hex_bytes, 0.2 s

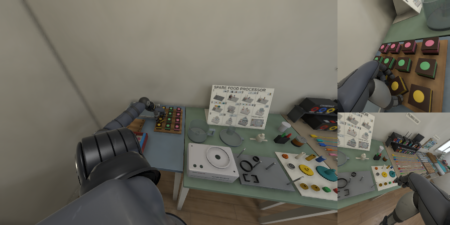R 489 307 78, 0 100 0, 81 0 59, 96, tips 15 -12 123, 21 106 124, 4 106 125, -13 107 122, -28 104 102. L -64 618 627, 0 100 0, -78 0 -63, 28, tips 15 -17 125, 15 -77 125, 6 -43 74, -10 -40 66, -21 -39 60. Base. Head 54 41. Camera 659, 0 66 75, 100 0 0

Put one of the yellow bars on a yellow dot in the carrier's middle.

800800800800800800000800800800800800800800800800800800800800800800800800800800800800C7B7FE7B67FE80283B800800800800800800800800800800800800800800800
